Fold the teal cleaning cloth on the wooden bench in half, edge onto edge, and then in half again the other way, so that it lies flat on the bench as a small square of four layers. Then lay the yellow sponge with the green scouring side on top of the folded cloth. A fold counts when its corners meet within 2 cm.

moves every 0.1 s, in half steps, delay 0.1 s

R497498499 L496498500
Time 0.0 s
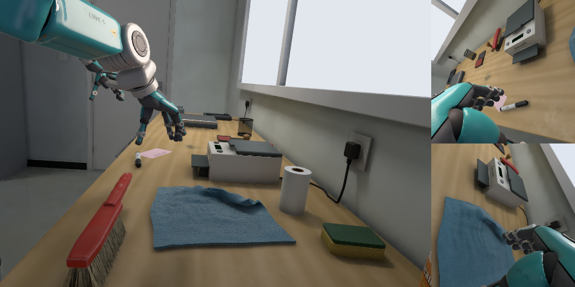C513 R474528368500600500563500577063t510492581i514569582m503570583r492570580l481569568e440483307 L433517418500600500437500423064t510508581i514431582m503430583r492430580l481431568e383477442

E510496
E535486
R496498500 L497500499 E567474
E594464
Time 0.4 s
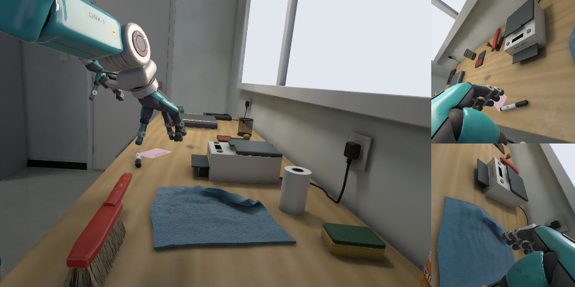C513 R474528368500600500563500577063t510492581i514569582m503570583r492570580l481569568e440483307 L432516418500600500437500423064t510508581i514431582m503430583r492430580l481431568e383477442

E606459
E598462
E571473
hold
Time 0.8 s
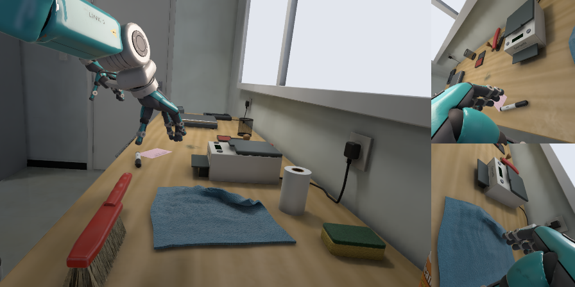C513 R474528368500600500563500577063t510492581i514569582m503570583r492570580l481569568e440483307 L433517418500600500437500423064t510508581i514431582m503430583r492430580l481431568e383477441

hold
hold
hold
hold
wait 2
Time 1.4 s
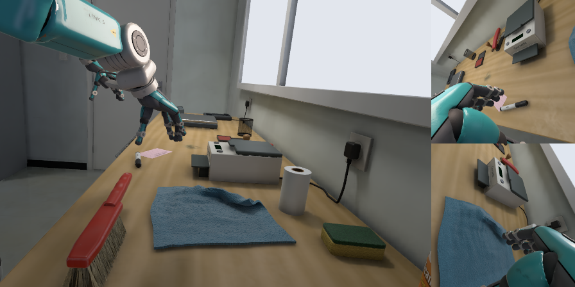C513 R474528368500600500563500577063t510492581i514569582m503570583r492570580l481569568e440483307 L433517418500600500436500423064t510508581i514431582m503430583r492430580l481431568e383477441

R498490498500508500500t500505501i500495501m500495500r500495500l500497502 L509494498500504498500t500495501i500505501m500505500r500505500l500503502
R501480494500516500500e494512501 L522488494500508498500
R503472493500524498500t500506500i500495500m500495500r500495500l500496502e490520500 L534482490502512498500t500494500i500505500m500505500r500505500l500504502
R504466491500532498500t500506501i500498500m500499500r500497500e495516503 L543478488502516498500t500494501i500502500m500501500r500503500
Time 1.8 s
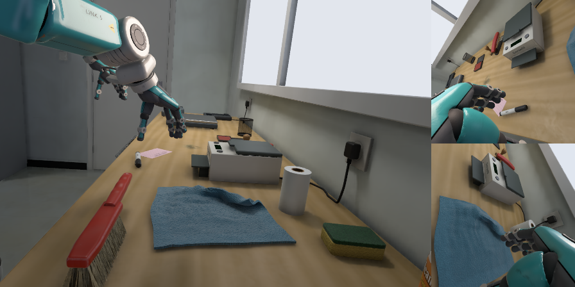C513 R474525368500600500569500572058t510497582i514565583m503566583r492566580l481566569e439484307 L436515417500600500433500425059t510503582i514435583m503435583r492434580l481434569e384477441

R506460489500536500500t501522500i500489501m500494500 L547476486500518498500t501478500i500511501m500506500l500502501
R506460489500536500500t500499500i500499500m500498500 L550474485501520496500t500501500i500501500m500502500
R506460489500536500500t500495499 L550474485503520496500t500505499
R506460489498536500500i500505499 L549476487503518496500i500495499
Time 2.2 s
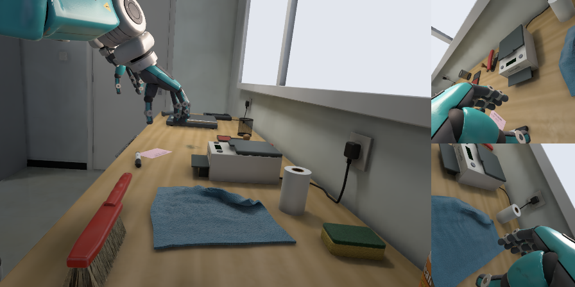C513 R477517365500600500586500551044t510507583i514559584m503562583r492563580l481564570e438486307 L447510414502600501424502435044t510493583i514441584m503438583r492436580l481436570e390474436

R504458489498536500500m500501500 L549476487501518496500m500499500
R504460489500538500500 L549474487501518496500
R506460489500538500500 L549474487502518498500
R506460489498536500500 L550476485502520498500
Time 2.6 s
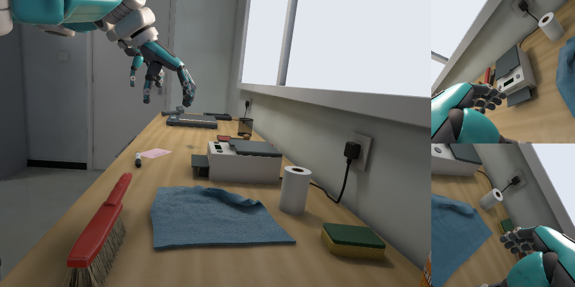C513 R478509363500600499597500525054t510499582i514563583m503563583r492563580l481564570e441485309 L459505411504600502416505446054t510501582i514437583m503437583r492436580l481437570e395471431

R506460489498534500500e525472509 L547476486501518496500
R504464491500532498500e522470510 L541478487501516496500
R501472492500524498500 L530482489503512496500
R499482494500516500500 L518488493500508498500
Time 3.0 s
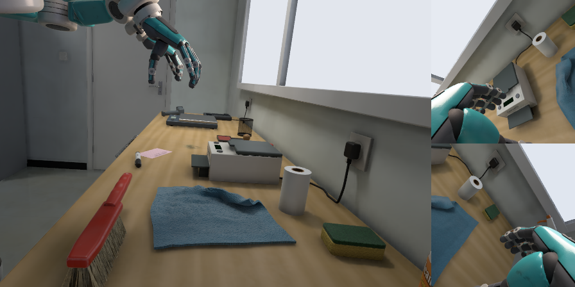C513 R480501361501600499600499501054t510499582i514563583m503563583r492563580l481564570e446480311 L470500409506600503410506458054t510501582i514437583m503437583r492436580l481437570e400469422

R498490498 L507494497
L498498500500502500500
R496498499
hold
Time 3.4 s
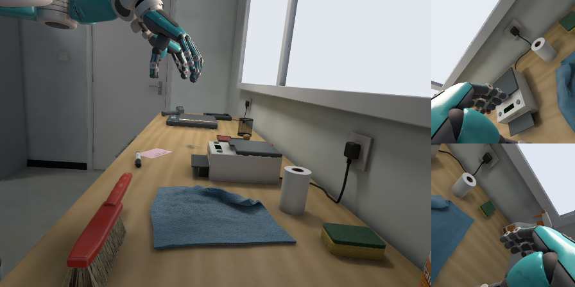C513 R481499360500600499600500496054t510499582i514563583m503563583r492563580l481564570e447479312 L472499408506600503408507460054t510501582i514437583m503437583r492436580l481437570e402468419

R496498499
hold
L492498499
R494498499 L490496498
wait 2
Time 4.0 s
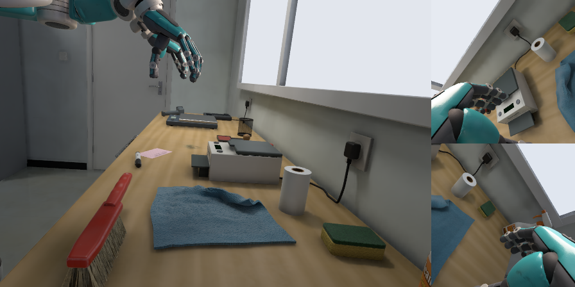C513 R481499360500600499600500496054t510499582i514563583m503563583r492563580l481564570e447479312 L472499408506600503408507460054t510501582i514437583m503437583r492436580l481437570e402468419

hold
L494500501
R496506499e503512505 L494508501
R496516501e503530507 L494518499e503530494
R496528501e502546509 L496528499e503546493
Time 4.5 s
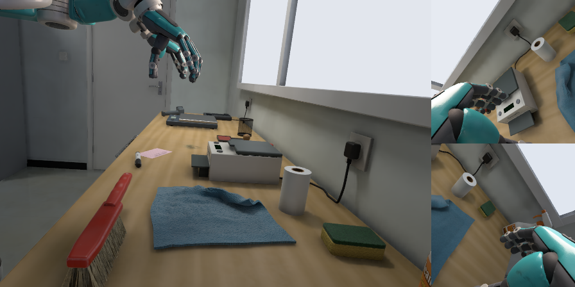C513 R480500360500600499600500496054t510499582i514563583m503563583r492563580l481564570e447480312 L471500408506600503408507460054t510501582i514437583m503437583r492436580l481437570e402469420

R496538499e502556509 L496538499e503556493
R496548499e500566508 L494548501e503564494
R496554499e498568510 L494554499e503568494
R496552499e499564508 L496552499e503564494
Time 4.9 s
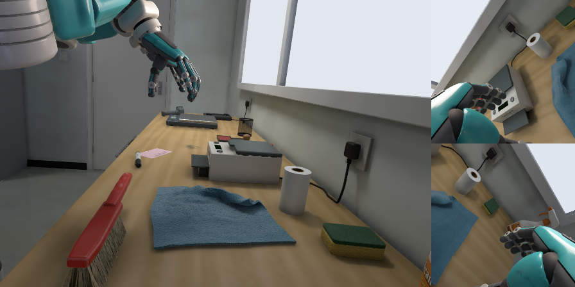C513 R480509360500600499600500496054t510499582i514563583m503563583r492563580l481564570e447492313 L472509408506600503408507460054t510501582i514437583m503437583r492436580l481437570e402480420

R496548499e500560508 L496548499e503558494
R496542499e502556509 L494544499e503554494
R496540499e502554509 L494542499e503552494
R496542499e502552509 L494542499e503552494
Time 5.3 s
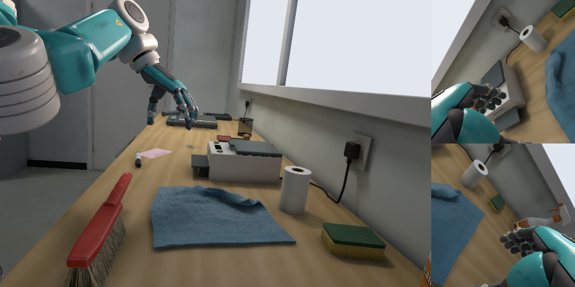C513 R480520360500600499600500496054t510499582i514563583m503563583r492563580l481564570e447506315 L472520408506600503408507460054t510501582i514437583m503437583r492436580l481437570e402494419

R496542499e502554509 L496540501e503552494
R496544499e500556508 L496544499e503552494
R496542499e500554508 L496544499e503552494
R496540499e502552509 L494540499e503550496
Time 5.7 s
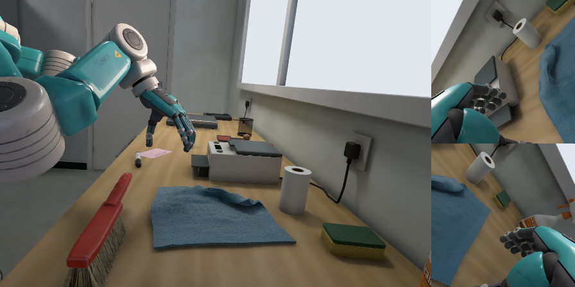C513 R480529360500600499600500496054t510499582i514563583m503563583r492563580l481564570e446518316 L472529408506600503408507460054t510501582i514437583m503437583r492436580l481437570e403505419

R496542499e502554511 L494542499e503550496
R498542500e502554511 L496542501e503548496
R498540500e502552511 L496540501e504546499
R496540499e502550509 L496538499e504544499
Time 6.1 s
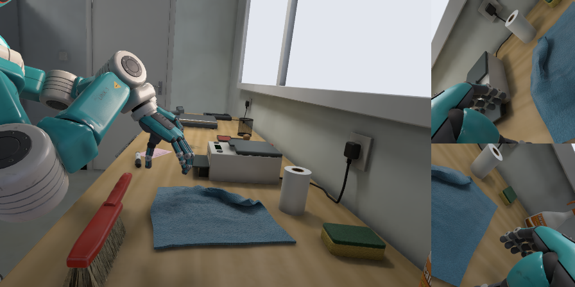C513 R480539360500600499600500496054t510499582i514563583m503563583r492563580l481564570e446530318 L472539408506600503408507460054t510501582i514437583m503437583r492436580l481437570e403517419

R496536499e505546507 L496534499e504542499
R496526499e509536506 L494526499e504536501
R496514499e506520503 L494516499e504522499
hold
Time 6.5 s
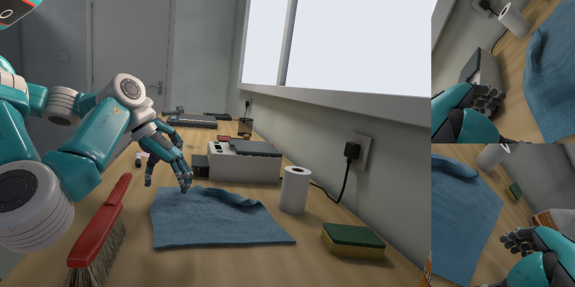C513 R480546360500600499600500496054t510499582i514563583m503563583r492563580l481564570e447540320 L471546408506600503408507460054t510501582i514437583m503437583r492436580l481437570e404526420

hold
hold
L496500499
hold
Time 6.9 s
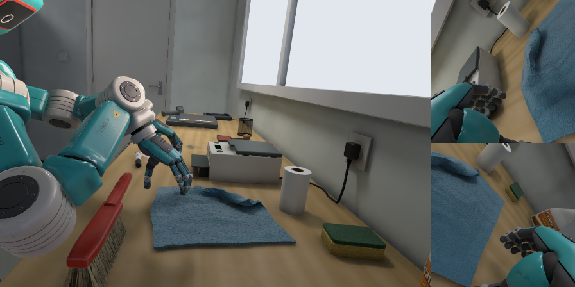C513 R480547360500600499600500496054t510499582i514563583m503563583r492563580l481564570e447541320 L471547408506600503408507460054t510501582i514437583m503437583r492436580l481437570e404527420

R498506498 L496504499
R499520496500500498500e486504487 L498520498e500502500
R499538494501498496500e473508479 L498538498e500504502
R501556492501496494500e461518480 L500556498e498508500
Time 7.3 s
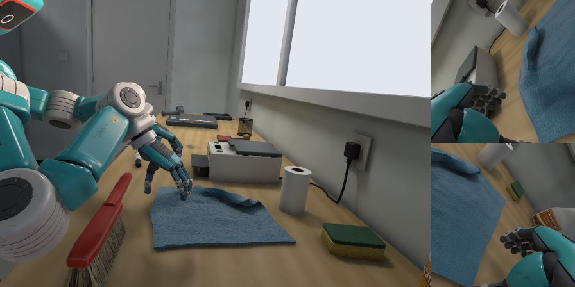C513 R481550360501600499600499496054t510499582i514563583m503563583r492563580l481564570e446542319 L472550408506600503408507460054t510501582i514437583m503437583r492436580l481437570e404527420

R501564492501496494500 L500564498e499510496
R499560494499498494500 L498560498e497510495
R496550497499500494500 L496550499e499508496
R496540499 L496540501e501506494
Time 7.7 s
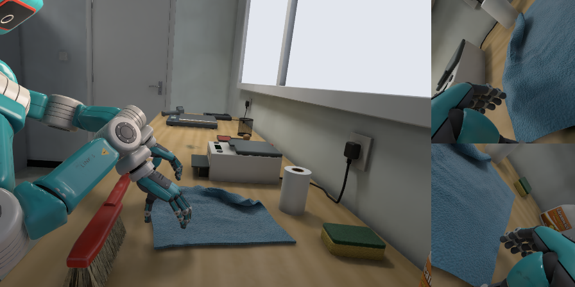C513 R481563359505600499600495498054t510499582i514563583m503563583r492563580l481564570e437546315 L472563407506600503408507460054t510501582i514437583m503437583r492436580l481437570e403529420

R498530500500500498500 L496528499
R498514500500500498500 L496514499
hold
R496498499
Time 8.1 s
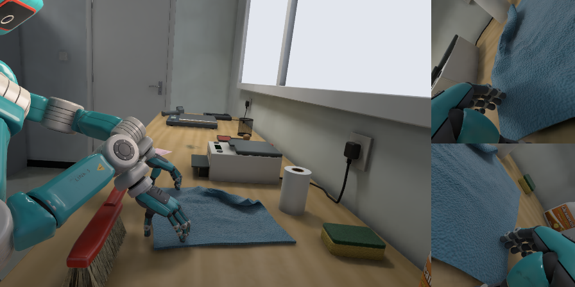C513 R481568359507600499600493498054t510499582i514563583m503563583r492563580l481564570e434548314 L472568407506600503408507460054t510501582i514437583m503437583r492436580l481437570e403531419

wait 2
R498502500 L496500499
R498504500 L496502499
R498504500 L496504499
R496504499 L496504499
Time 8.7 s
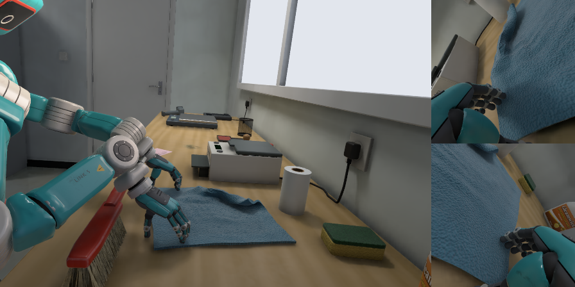C513 R481569359507600499600493498054t510499582i514563583m503563583r492563580l481564570e433548314 L473569407506600503408507460054t510501582i514437583m503437583r492436580l481437570e403531419

R496504499 L496504499
R498504500
L496502499
L496504499
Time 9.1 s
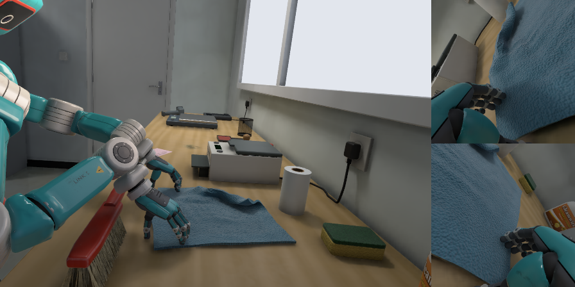C513 R481570359507600499600493498054t510499582i514563583m503563583r492563580l481564570e433548314 L473570407506600503408507460054t510501582i514437583m503437583r492436580l481437570e403531419

hold
hold
Rt500505500i500495500m500495500r500495500l500490502 Lt500495500i500505500m500505500r500505500l500504502
Rl500489502
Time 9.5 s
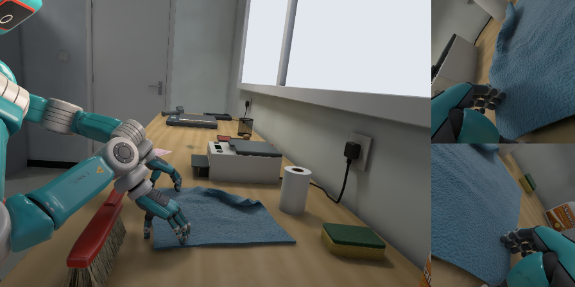C513 R481570359507600499600493498054t510499582i514563583m503563583r492563580l481564570e433548314 L472570407506600503408507460054t510501582i514437583m503437583r492436580l481437570e403531419

Rt500506500i500495500m500495500r500495500 Li500505500m500505500r500505500l500504501
Rt500507500i500494500m500495500r500495500l500494500 Lt500494500i500506500m500505500r500505500l501505501
Rt500507500i500494500m500495500r500495500l500494500 Lt500493500i500506500m500505500r500505500l500505500
Rt500507500i500494500m500495500r500495500l500494500 Lm500505500r500505500l500505500
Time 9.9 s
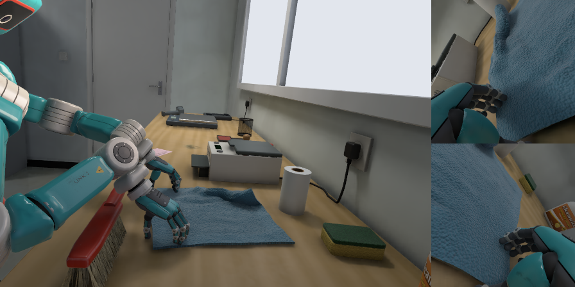C513 R481570359507600499600493498049t510501582i514559583m503559582r492557580l481553572e433548314 L472570407506600503408507460048t510500582i514442583m503441582r492443580l482442572e403531419

Rt500507500i500494500m500495500r500495500l500494500 Lt500493500i500506500m500505500r500505500l500504500
Rt500507500m500495500r500495500l501494500 Lt500493500m500505500r500505500l500505500
Rt500507500i500495500m500495500r500495500l501495500 Li500505500m500505500r500505500l500505500
Ri500495500m500495500r500495500l500495500 Lt500493500i500505500m500505500r500505500l500504500
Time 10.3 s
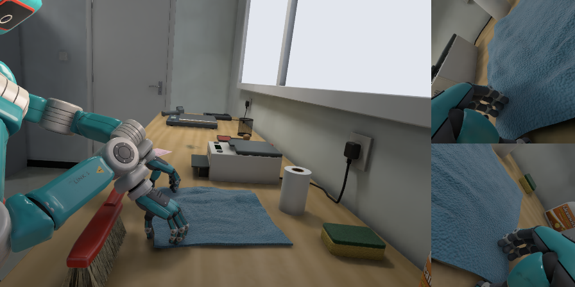C513 R482570359507600499600493498040t509504582i514555583m503554582r492551580l481545572e433548314 L472570407506600503408507460040t510496582i514447583m503446582r492449580l482448572e403531418

Rt501506500i500495500r500495500l500495500 L496504501i500505500m500505500r500505500l500505500
R496506499t501506500i500495500m500495500r500495500l500495500 Lt500494500i500505500r500505500l500505500
R496504499i501500500r500495500l500495500 Lt500494500i500505500m500505500r500505500l500505500
Rt500506500i500501500m500496500r500495500l500495500 Li500505500r500505500l500505500
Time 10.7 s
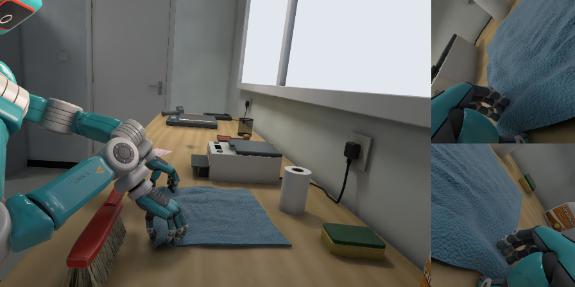C513 R482570359507600499600493498032t509508582i514551583m503550582r492545580l482539572e433548314 L472570407507600503408507460032t510492582i514450583m503451582r492455580l482455572e403531419

Rm500496500r500494500l500495500 L498504500500500500500t500494500i500505500m500504500r500505500l500505500
Rt500505500m500496500r500494500l501495500 Li500506500m500504500r500505500l500506500
Rt500505500m500496500r500494500l501496500 Lt500495500m500504500r500505500l500506500
Rt500505500m500496500r500494499 L494504499t500495500i500507499m500505500r500505500l500506500
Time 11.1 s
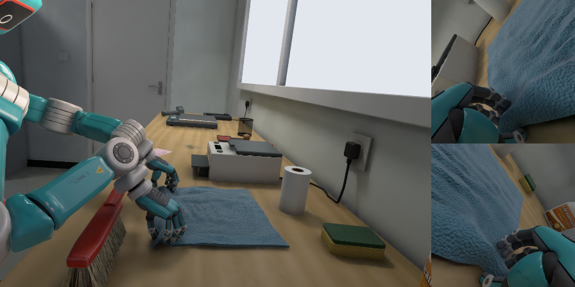C513 R482570359507600499600493498027t510512582i514551582m502547582r492540581l482533572e433548314 L473570407507600503408507461024t510487582i514453583m503454582r492461580l481461572e403531418

Rt500505500m500496500r500493499 Lt500495500i500507499m500505500r500505500l501506500
Rt500506500m500496500r500493499 Lt500495500i500507499m500505500r500506500l501505500
Rt500506500m500501500r500493499 Lt500495500m500504500r500506500
Rt500507500r501499499 Lt500495500i500505500m500504500r500505499
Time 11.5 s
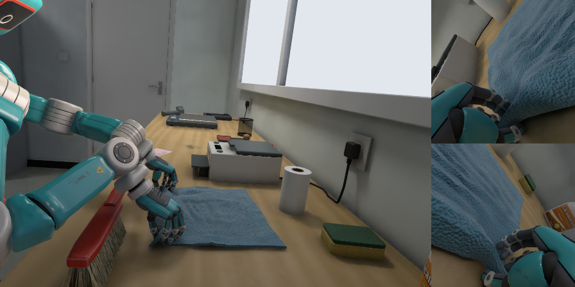C513 R482570359507600499600493498022t509515582i513550582m502544582r491535581l482530572e433548314 L473570407507600503408508461014t510482582i514458583m503459582r492467581l482468573e403532419

Rt500507500r501500499 Lt500495500i500505500m500504500
Rt500507499 Lt500494500i500506500m500504500
Rt500508499 L496504501t500493499i500507499m500505500
R498504498t500508499 Lt500492500i500503499m500505500
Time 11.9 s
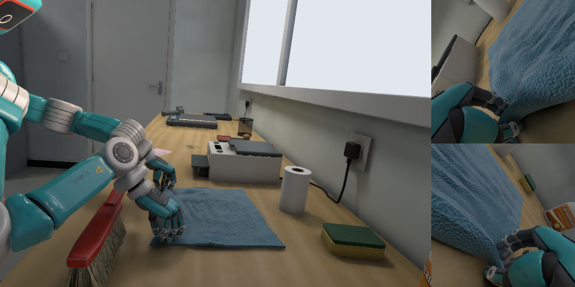C513 R481570359507600499600493498018t510520583i513551582m502544582r492535581l482530572e433548314 L473570407507600503408508461009t510480583i514460584m502463583r491470581l482469572e403531419

Lm500506500
Rt500506500r500499500 Lt500491497i500506498m500503499
Rt500506500 Lt503473486i499517493m501508495
Rt500507499 Lt506461471i498526487m502513492
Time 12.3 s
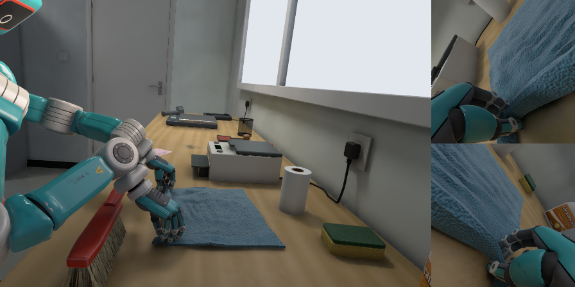C513 R481570359507600499600493498012t510525583i514551582m503544582r492536581l482530572e433548314 L473569407507600503408508461005t510478584i514461583m502465584r491470580l482470572e403531419

L496504499t508457461i497528482m502515491
Rt501509497i500498500r500507499l499504501 Lr502506497
Rt503526487i500488498m500495499l499514500 Li497526482
R498504500t507538472i500479494m501491497
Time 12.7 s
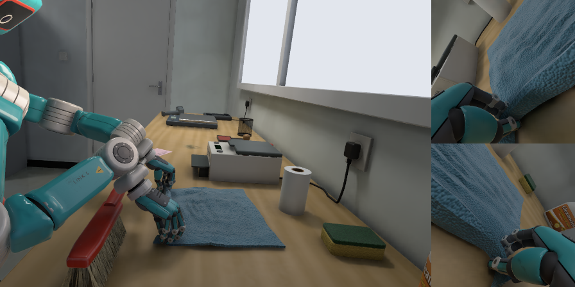C513 R481570359507600499600493498009t510529583i514551582m502545582r491537581l482531572e433548314 L473569407507600503408507461001t510476583i514465583m502466583r491471580l482470572e403531419

Rt509538463i500476491m501488495 Lt509458462
Rr501495498
Rm500487495r501494498 Li497527482
Rt508533465
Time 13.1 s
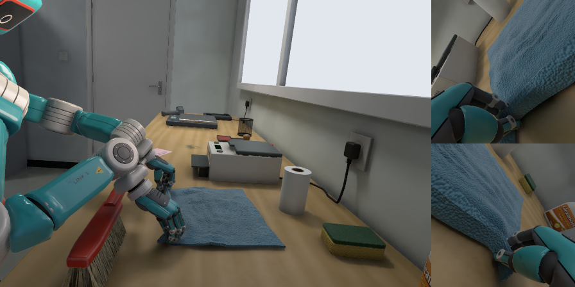C513 R482570359507600499600493498000t511537580i510548582m503545582r492542580l481544572e433548314 L473569407507600503408507461001t510476583i514465583m502466583r491472580l482470572e403531419

R496504497r500498500
Rr500500501 Lm502514491
R500498502 L495500503
R508484514500496500500r500502500 L498486512500494500500
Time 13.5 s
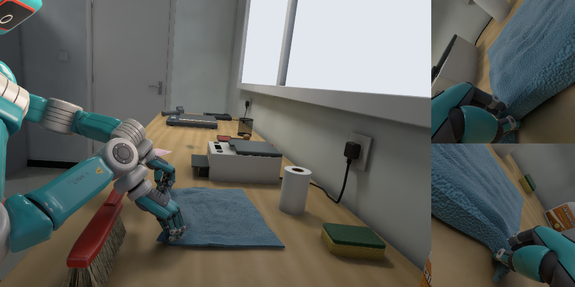C513 R481570359507600499600493499000t512538580i510548582m503545582r492540580l481544572e433548314 L473569407507600503408507461000t510477583i514466583m502467583r491472580l482470572e403531419

R516468525500492500500r500503501 L500468520500490500500r502505497
R523450539500488500500 L500450531500486498500
R526438548502486500500r500498499 L500440535500484498500e506456509
R529434550502484498500r500498499 L501436537500482500500e507446503
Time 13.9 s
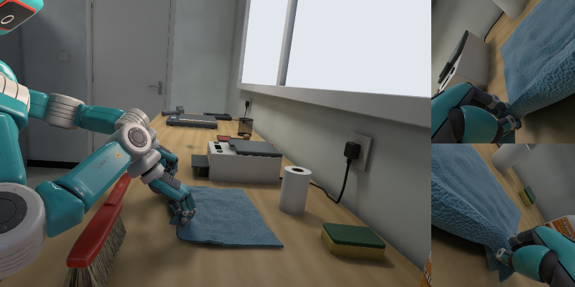C513 R486562365507600500600493505000t512538580i510548582m502545582r492542580l481544572e441546317 L474562413507600503412507453000t511476583i514466583m502466583r492473579l482470572e403528420

R529434550500484498500 L501434537502480500500e507448495
R526434556500482498500r500499500 L495434538502480498500e506456499
R521438559500480498500e554410528 L488438541500480498500e501460506
R515450550502484500500e537434529 L482452539500480498500e498466510
